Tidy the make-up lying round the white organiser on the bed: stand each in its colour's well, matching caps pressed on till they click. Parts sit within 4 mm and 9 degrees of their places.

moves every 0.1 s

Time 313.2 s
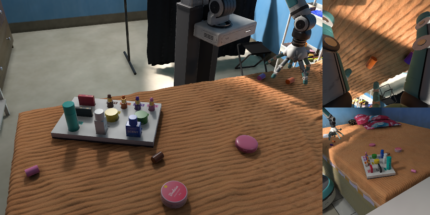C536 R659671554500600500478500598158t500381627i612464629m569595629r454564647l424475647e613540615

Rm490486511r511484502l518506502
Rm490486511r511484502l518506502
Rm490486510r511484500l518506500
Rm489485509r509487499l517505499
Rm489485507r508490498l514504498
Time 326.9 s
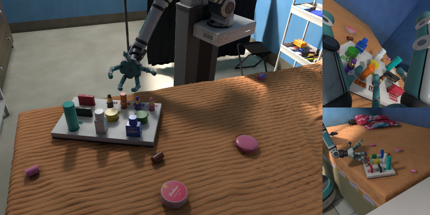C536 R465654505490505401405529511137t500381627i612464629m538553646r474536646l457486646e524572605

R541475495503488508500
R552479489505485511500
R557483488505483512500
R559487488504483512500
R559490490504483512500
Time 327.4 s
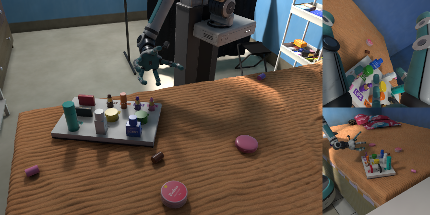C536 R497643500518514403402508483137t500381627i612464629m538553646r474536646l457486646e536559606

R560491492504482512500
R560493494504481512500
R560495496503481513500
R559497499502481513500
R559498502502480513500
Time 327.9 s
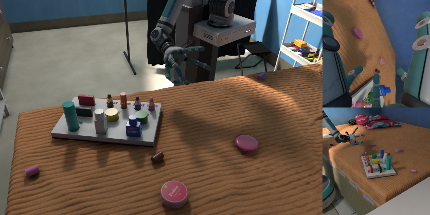C536 R530641498545528415414487450137t500381627i612464629m538553646r474536646l457486646e547551605

R559499505502480514500
R559500508501480514500
R557501511500479514500
R556501513500478514500
R554502516499478514500
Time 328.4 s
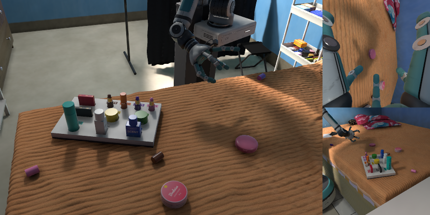C536 R563642504564544437446468422137t500381627i612464629m538553646r474536646l457486646e559545606

R553504519499478514500
R550504521498477515500
R548504523498476515500
R545505525497476514500
R543506526496476514500
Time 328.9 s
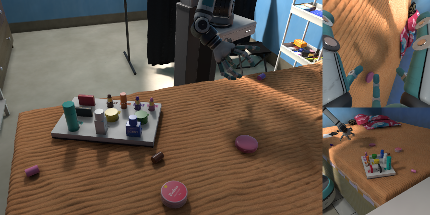C536 R589646517571561465495455411137t500381627i612464629m538553646r474536646l457486646e570540609

R540506527496475514500
R537506528496475514500
R533506529495474514500
R530506529494474514500
R527507529494474513500
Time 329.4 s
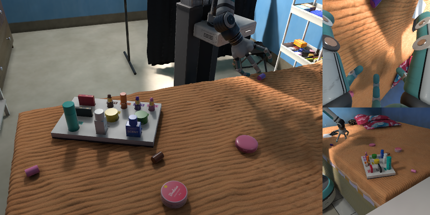C536 R608650533563578491549452427137t500381627i612464629m538553646r474536646l457486646e580536614

R524506528494474512500
R520506527494473512500
R518506526494473512500
R517506525493473512500
R515506524492473511500
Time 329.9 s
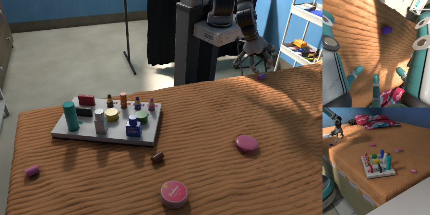C536 R618655547543590508587462469137t500381627i612464629m538553646r474536646l457486646e587534620

R512506522493473510500
R511506520493473510500
R510506518492473510500
R509506517492473509500
R509506516493472509500
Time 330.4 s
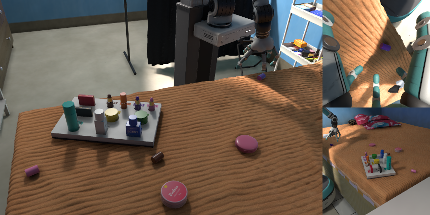C536 R624659558520598510595479523137t500381627i612464629m538553646r474536646l457486646e592532626

R509507514492472509500
R509508512492472508500
R508511511493473507500
R508516509493476506500
R507519508494481505500
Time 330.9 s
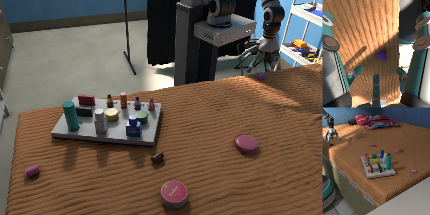C536 R628666563502600501573498568137t500381627i612464629m538553646r474536646l457486646e596532628

R503517506497488503500
R500513504499495501500
R499508502
hold
hold
hold
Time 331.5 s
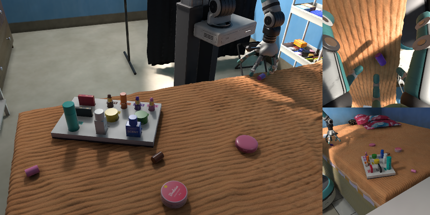C536 R629671565500600500568500573137t500381627i612464629m538553646r474536646l457486646e598533626

hold
hold
R498499500
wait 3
Rm490486500l482494501
hold
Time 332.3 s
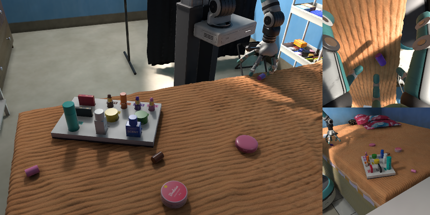C536 R628671565500600500568500573136t500381627i612464629m537551647r474536646l454485647e598533626

Rm491487500l482494500
Rm494492500l482494498
Rl482494497
Rm498497500l482494496
Rl482494495
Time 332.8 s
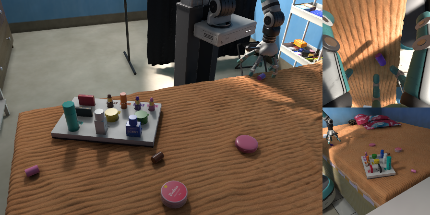C536 R628671565500600500568500573124t500381627i612464629m527537647r474536646l425476645e598533626

Rl482494494
Rl483494493
Rl486496494
Rl489497495
Rl492498496
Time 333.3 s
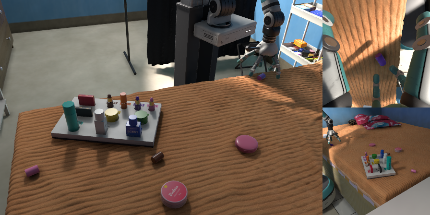C536 R628671565500600500568500573124t500381627i612464629m526537647r474536646l402468637e598533626

R499500500l493498497
R498504500500501500500l494498497
R497508500500503500500l495498497
R495514499500507500500l495498497
R493519499500509500500l495498497
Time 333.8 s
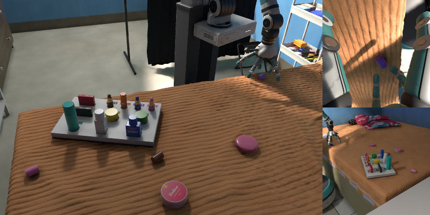C536 R627675564500600500572500569124t500381627i612464629m526537647r474536646l394466633e599534623

R495519500500506500500l495498497
R498516500l497499498
R499513500
R499509501
R499504501
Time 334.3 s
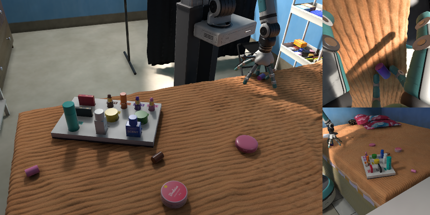C536 R626683564500600500576500565124t500381627i612464629m526537647r474536646l389464630e602536616

hold
hold
Rm494491500r506491500
Rm493491500
Rm494491500r506491500
hold
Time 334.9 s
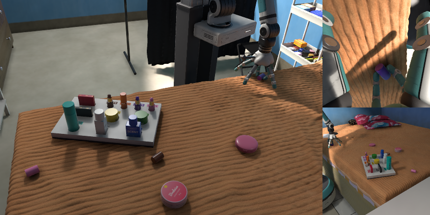C536 R626683564500600500576500565111t500381627i612464629m521529647r479528647l389464630e602536616

hold
Rm498498500r502498500
Rm497498499r503499500
Rm496498499r504499500
Rm495498498r504499499
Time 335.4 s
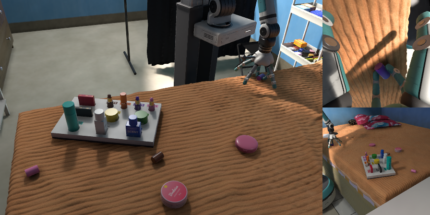C536 R626683564500600500576500565107t500381627i612464629m520526647r480526647l389464630e602536616

hold
Rm495500499r505500498
Rm495501499
R500499500
R500494500
